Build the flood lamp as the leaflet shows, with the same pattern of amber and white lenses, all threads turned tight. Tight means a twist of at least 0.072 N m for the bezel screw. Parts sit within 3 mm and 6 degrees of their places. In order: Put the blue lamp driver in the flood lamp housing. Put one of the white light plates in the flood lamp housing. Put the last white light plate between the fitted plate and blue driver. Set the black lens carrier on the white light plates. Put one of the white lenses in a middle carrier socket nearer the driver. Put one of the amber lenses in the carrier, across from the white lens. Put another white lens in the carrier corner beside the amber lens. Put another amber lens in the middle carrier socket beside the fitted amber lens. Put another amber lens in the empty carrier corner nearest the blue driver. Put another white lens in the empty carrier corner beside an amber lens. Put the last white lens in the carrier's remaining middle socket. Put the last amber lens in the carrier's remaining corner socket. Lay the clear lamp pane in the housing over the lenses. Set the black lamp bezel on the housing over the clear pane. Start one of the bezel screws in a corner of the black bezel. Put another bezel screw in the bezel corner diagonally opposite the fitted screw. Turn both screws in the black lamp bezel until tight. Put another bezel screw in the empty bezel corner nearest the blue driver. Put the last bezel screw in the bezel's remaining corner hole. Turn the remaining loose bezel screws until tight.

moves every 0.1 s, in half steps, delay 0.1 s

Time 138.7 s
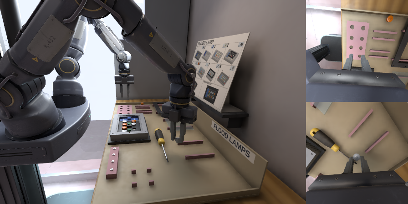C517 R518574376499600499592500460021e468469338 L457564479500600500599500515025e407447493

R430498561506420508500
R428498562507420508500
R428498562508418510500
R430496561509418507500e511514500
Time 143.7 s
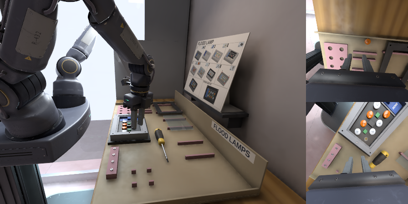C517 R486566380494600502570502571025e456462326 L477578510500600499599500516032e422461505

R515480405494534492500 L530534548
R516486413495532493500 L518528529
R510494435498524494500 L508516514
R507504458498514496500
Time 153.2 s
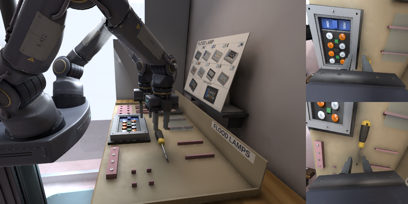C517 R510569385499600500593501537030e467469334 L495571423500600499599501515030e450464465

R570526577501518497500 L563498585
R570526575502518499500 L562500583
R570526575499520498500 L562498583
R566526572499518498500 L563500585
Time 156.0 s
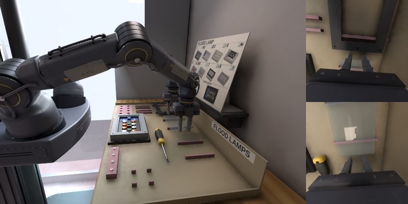C517 R536585412500600500599500516030e484495362 L528585463500600500599500515030e462487480

R496500506 L499500492
R497498508 L500498489
R496498506 L499498492
R497498508 L499498492
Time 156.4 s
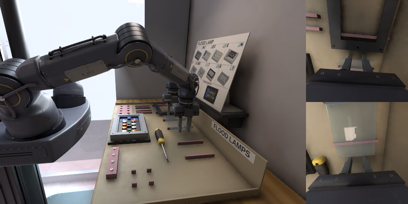C517 R536586412500600499599500515030e484495363 L528586462500600501599500515030e462487479

R497498508503500501500
hold
hold
R496488506 L499488492
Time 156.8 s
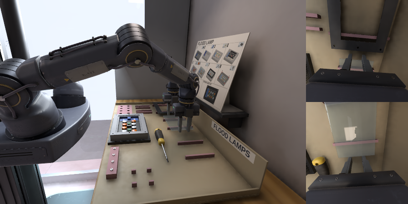C517 R536586413500600499599500515030e484496363 L528586463500600501599500515030e462487479

R496474506 L499474492
R496458506 L499458492e492488507
R492448506 L496448491
R477440503 L482440488
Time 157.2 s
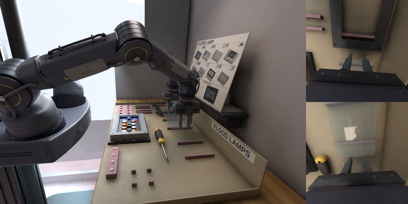C517 R536579412500600499599500515030e483492362 L528579462500600501599500515030e460484480

R460442497 L462444481
R437460489e480452463 L440462475
R420482485 L422482469
R413498482 L415496468
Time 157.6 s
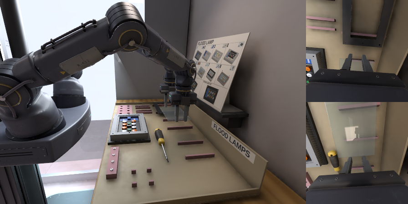C517 R527572410500600499599500515030e478481355 L520572460500600501599500515030e453474482

R411498483 L413498467
R411498483 L415500468
R413498482 L415500468
R413500482 L415500468
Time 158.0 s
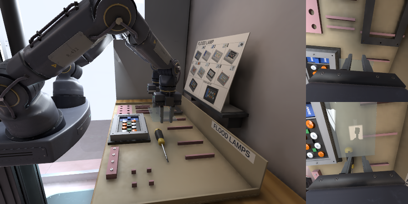C517 R510572405500600499599500515030e472472349 L502572455500600501599500515030e445465482

R413500482 L415500468
R413500482 L415500468
R413498482e470470480 L415500468
R413498482e471472482 L416498470
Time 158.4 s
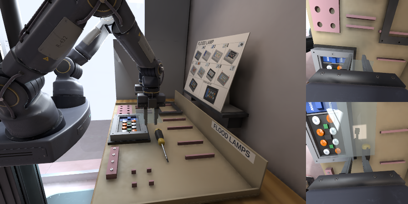C517 R493572401500600499599500515030e465464345 L485573451500600501599500515030e438458481

R420500483e473476487 L423500471
R432506487e480482493 L436506475
R447512492e489490500 L450512479
R467516498e502500504 L470516484
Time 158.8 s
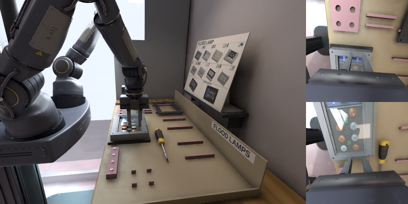C517 R478573396500600499599500515030e461460344 L471574446500600501599500515030e434454479

R482518503 L485518489
R492512506 L494512492
hold
L500498494497502499500
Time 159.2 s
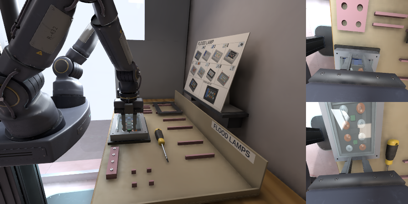C517 R475577396500600499599501515030e462461345 L468577446500600501599500515030e436455478

hold
R499498507
hold
R499502507503500503500 L500502494497500503500
R497506508502500506500 L500504494498500505500
R499508507502498506500 L500506494498500505500
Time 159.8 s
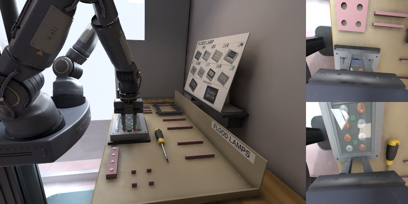C517 R475578396498600499599503515030e463462344 L468578446497600501599502515030e437456478

R499506507 L500506494
R499504507 L500504494
R499504507 L500504494
L501502493
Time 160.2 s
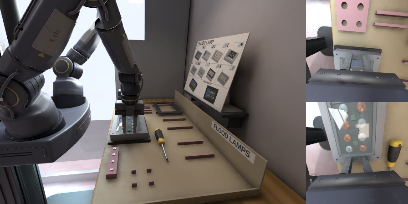C517 R476579396496600499599504515030e464463345 L468579446496600501599504515030e438457478

R500498506 L504500494
R500498506503500497500 L504500494498500494500
R499500507504500494500 L501500493499500492500
R497498508504500494500
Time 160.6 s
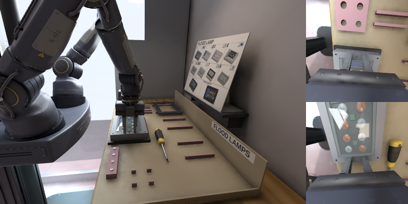C517 R476579396498600499599502515030e464463345 L468579446498600501599502515029e438456477

R497498508
hold
hold
R499498503 L498498496
R500498500502500499525 L498498501497500499526
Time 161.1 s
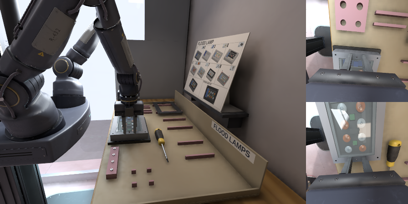C517 R476579396500600500599501515030e463462345 L468579446499600502599500515030e438456477

R498496494 L497498503
R494496492 L496498506497500499500
hold
R497498499 L497498499
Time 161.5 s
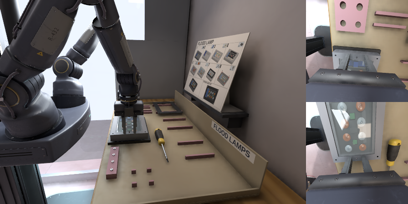C517 R475579395500600500599500515038e462462344 L468579447500600500599500515056e437456478

R498498505 L499500492
R497500510 L500500489
R497500508
L498498496
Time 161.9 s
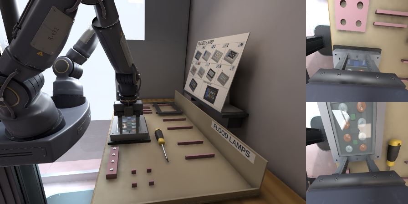C517 R475579396500600500599500515055e463462345 L468579445500600500599500515055e438456477

hold
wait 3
L498500501
L499500503
hold
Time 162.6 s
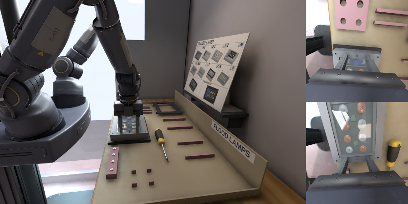C517 R475579396500600500599500515055e463462345 L468579445500600500599500515055e438456477

hold
hold
R499484492 L501484502
R502470480 L506472508500500500487
R506460452 L521472530
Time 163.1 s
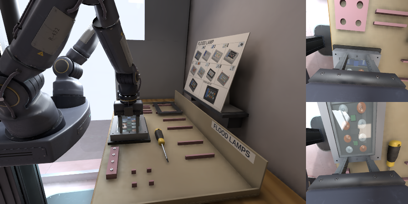C517 R475577395500600500599500515055e461460343 L468577446500600500599500515055e435455478

R510458425 L538480551
R513460406 L554492569
R515462401 L561502575
R514466401 L562508578
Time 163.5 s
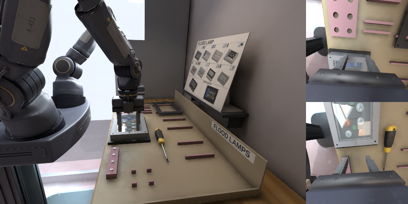C517 R478569379500600500599500515055e448454329 L477574457500600500599500515055e435457486

R513470410 L560508579
R509482432 L560508579
R506494456 L563508580
R502502480 L562508578
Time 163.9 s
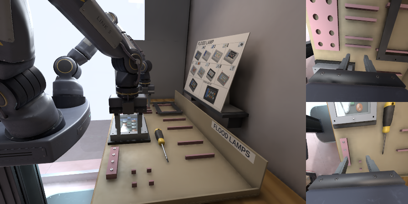C517 R480564362500600500599500515055e438452323 L492576475500600500599500515042e438464493

L560508577
L556508574
L551510566
L536512546
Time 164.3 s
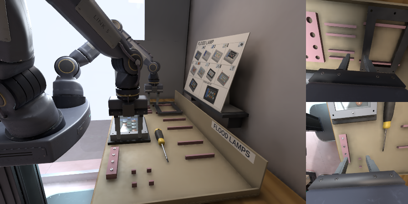C517 R481564361500600500599500515055e438452323 L503578488500600500599500515042e443472498

L520514527
L507510512
hold
hold
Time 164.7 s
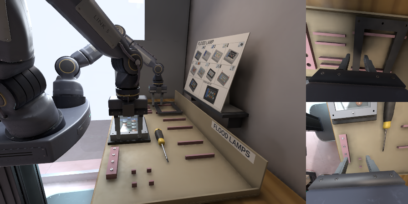C517 R481564361500600500599500515055e438452323 L508581493500600500599500515042e445475499

hold
hold
L499504498
L499510498
L498516501
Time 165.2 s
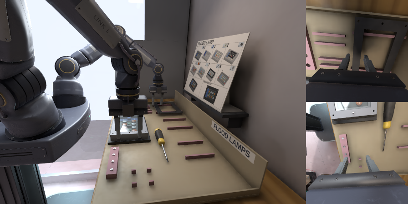C517 R481564361500600500599500515055e438452323 L508581493500600500599500515042e445476499

L498520501
L498518501
L497512499
R497498499 L497506499
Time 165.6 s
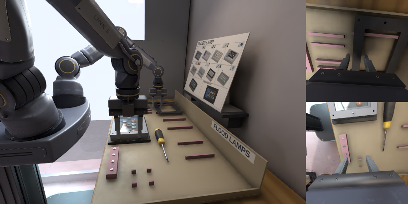C517 R481564361500600500599500515055e438452323 L508586493500600500599500515042e447478499

hold
hold
L500498500500500500476
hold
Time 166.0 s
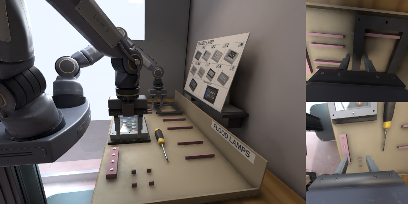C517 R481564361500600500599500515055e438452323 L508586493500600500599500515042e447478499

hold
hold
hold
hold
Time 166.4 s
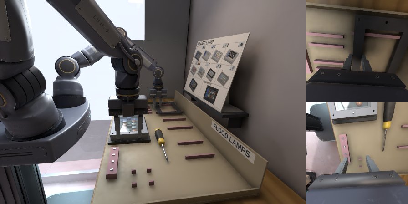C517 R481564361500600500599500515055e438452323 L508586493500600500599500515027e447478499

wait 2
L497484499
L494470496
L486454482
L475452465
L460460441
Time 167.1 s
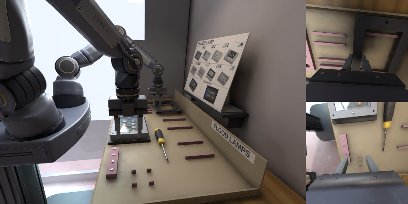C517 R481564361500600500599500515055e438452323 L506580491499600500599501515027e443472498

L447478424
L441488414
L440492412
L439494408
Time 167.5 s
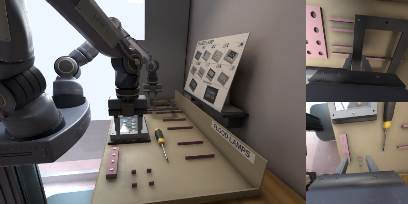C517 R481564361500600500599500515055e438452323 L494576473500600500599500515027e439464492

L440494412
L438494411
L438494411
L439494410
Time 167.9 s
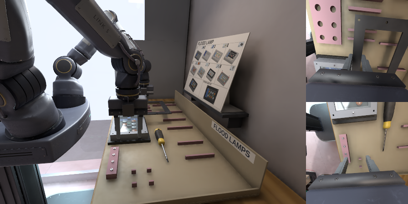C517 R481564361500600500599500515055e438452323 L481575455500600500599500515027e437458483

L440494412
L441494414
L440494412
L441494414
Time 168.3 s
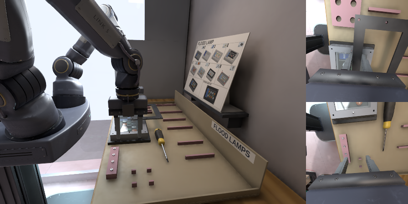C517 R481564361500600500599500515055e438452323 L469574437500600500599500515027e437454473

L442496416
L448500426
L458504439
L471512460
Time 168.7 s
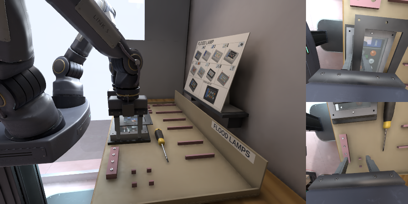C517 R481564361500600500599500515055e438452323 L459574423500600500599500515027e437452462

L483516479
L493512492
hold
L498498501
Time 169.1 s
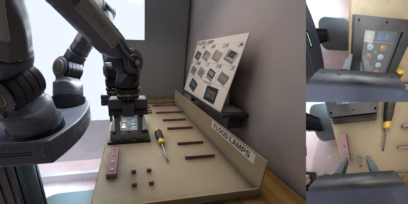C517 R481564361500600500599500515055e438452323 L456577418499600500599501515027e439453458

hold
hold
L498502501
L498506501
L498506501
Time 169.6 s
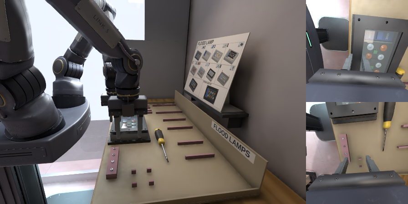C517 R481564361500600500599500515055e438452323 L456578418499600500599501515027e439454458

L498504501
L498504501
L498506501
L498504501
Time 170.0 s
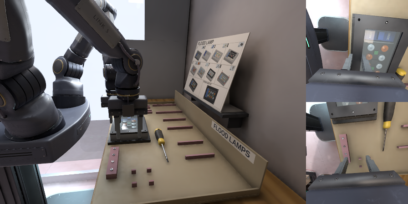C517 R481564361500600500599500515055e438452323 L456579418499600500599501515027e440454457

L498504501500500500511
hold
hold
hold
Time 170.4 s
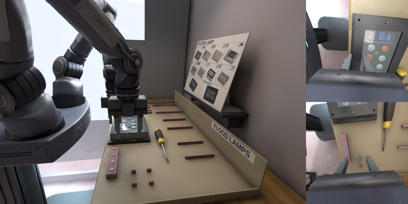C517 R480564361500600500599500515055e438452323 L456579418499600500599501515038e440454457

L500500500
hold
hold
hold
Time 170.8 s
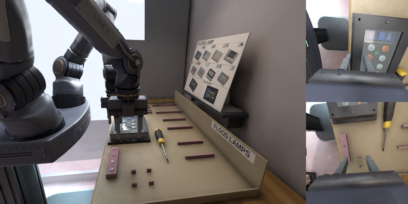C517 R481564361500600500599500515055e438452323 L456579418499600500599501515038e440454457

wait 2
R488496507500510500500 L497482503
R476498516500524500465 L496462512
R459518532500546500500 L497452540
R447542544500564500500 L495456573
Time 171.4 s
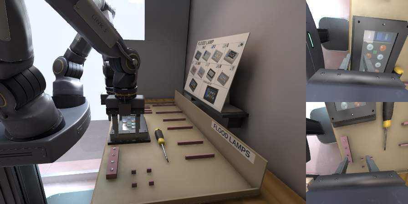C517 R476566364500600500600500498048e438451325 L456573421500600500599500515038e435451462

R442558548500570500500 L495468599
R445560544500568500500 L495478610
R455552532500552500500 L496484616
R471536518500532500500 L494486613
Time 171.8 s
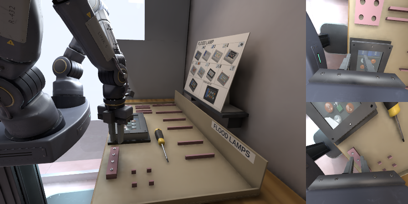C517 R466577373500600500589500455020e448453334 L456568443499600499599501515038e423448479

R486520508500516500500 L493484615
L494484613
R498500501 L496484612
L496486612
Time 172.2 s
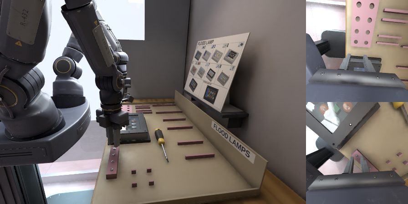C517 R464580374500600500586500449020e451454337 L455565466499600499599501515038e410446488

L495488608
L495490599
L497498571
L497504545
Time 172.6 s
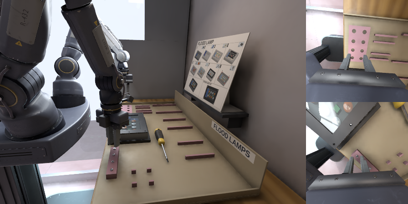C517 R464580374500600500586500449020e451454337 L455564486499600500599501515038e403446491

L498506522
L499502507
hold
hold
hold
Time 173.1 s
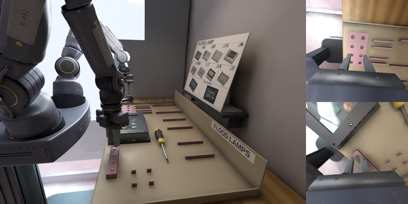C517 R464580374500600500586500449020e451454337 L455565489499600500599501515038e404447492

R499504498
R499510498
R500514500
R500516500
R500514500
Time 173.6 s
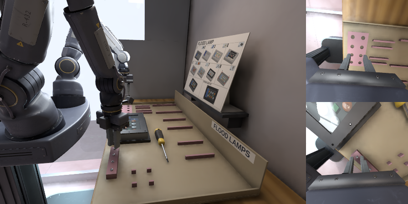C517 R465582374500600500586500449020e453455339 L455565489499600500599501515038e404447492

R498512501
hold
hold
hold
